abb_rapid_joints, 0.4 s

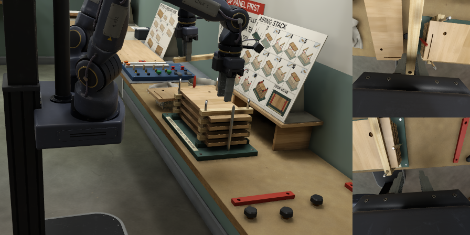R joints 42 11 28 97 -26 70 -6, 402 -386 225, 0 0 -100, 1 -100 0, 36. L joints -39 28 -9 95 -18 64 38, 439 35 237, 9 0 -100, 0 -100 0, 21. Torso joints 510. Base. Camera -154 -1463 606, 33 87 -36, 94 -33 8
T_ROB_R: MoveAbsJ [42.1,11.2,28.5,97.3,-26.2,69.7,-6.1], vmax, fine, tool0;
T_ROB_R: g_MoveTo 36.0;
T_ROB_L: MoveAbsJ [-38.6,28.3,-8.9,94.6,-17.6,64.2,38.4], vmax, fine, tool0;
T_ROB_L: g_MoveTo 21.0;
Set_torso [510.2];
Set_base [0.0,0.0,0.0];

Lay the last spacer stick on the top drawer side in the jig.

T_ROB_L: MoveAbsJ [-39.8,30.6,-8.2,92.9,-16.5,65.1,39.9], vmax, fine, tool0;
T_ROB_L: g_MoveTo 0.0;
